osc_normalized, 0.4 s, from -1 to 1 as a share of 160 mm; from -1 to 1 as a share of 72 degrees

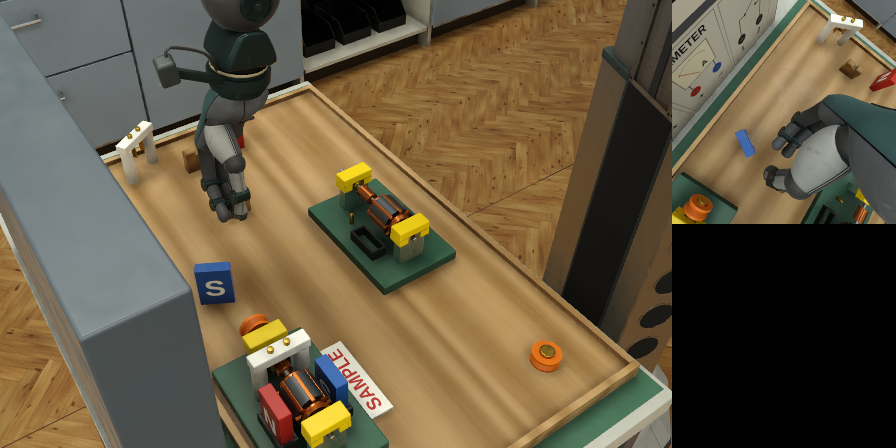R 599 186 126, -4 61 -79, 27 -75 -60, 20, tips 16 31 122, 23 65 124, 6 67 124. Base. Camera 630 792 665, -17 -71 -69, -97 24 -1

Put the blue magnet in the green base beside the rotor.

[0.194, 0.115, -0.047, -0.009, 0.091, -0.275, 0.30, 0.000, -0.050, 0.009, 0.001, 0.030, 0.007, 0.000, 0.027, 0.009, 0.000, 0.000, 0.000]
